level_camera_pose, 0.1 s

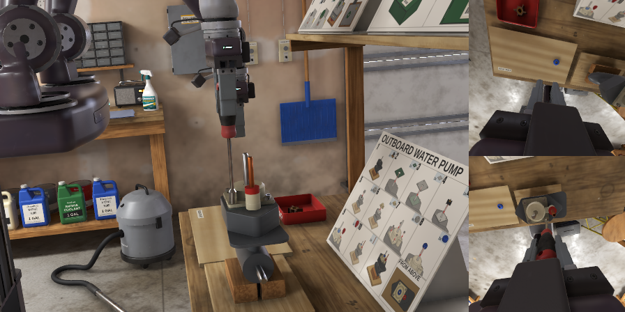R -25 142 985, -1 100 -1, 20 -1 -98, 33. L -9 249 1306, 1 100 0, 14 0 -99, 19. Base. Camera 533, -2 23 97, 100 7 0
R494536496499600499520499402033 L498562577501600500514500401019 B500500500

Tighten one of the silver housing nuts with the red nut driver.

R494536496499600500471499404000
